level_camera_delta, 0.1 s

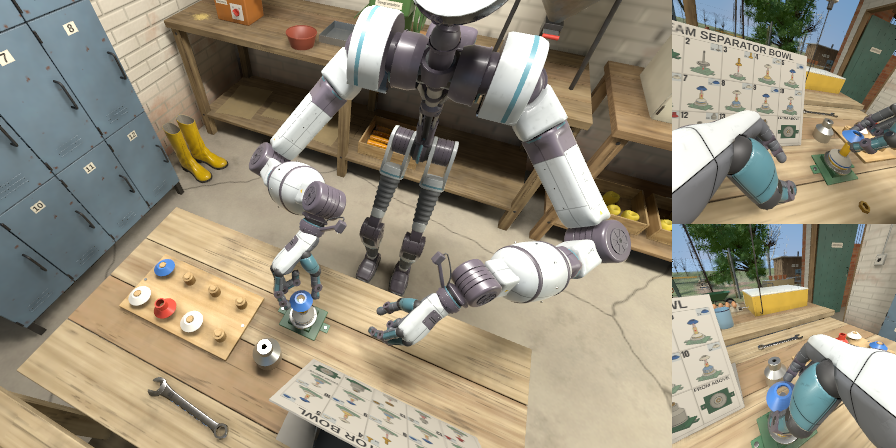R -74 772 355, 19 83 -52, -92 -3 -38, 34, tips 21 21 153, 21 95 155, 9 55 83. L 125 806 309, -64 71 29, 41 0 91, 19, tips 21 -30 153, 22 -85 155, 9 -54 93. Base. Camera 899, 2 79 61, 100 -2 0

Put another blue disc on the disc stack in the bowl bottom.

R499520501500500500485t500505499i501495499m500500500 L500500500t500500500i500500500m500500500 B500500500
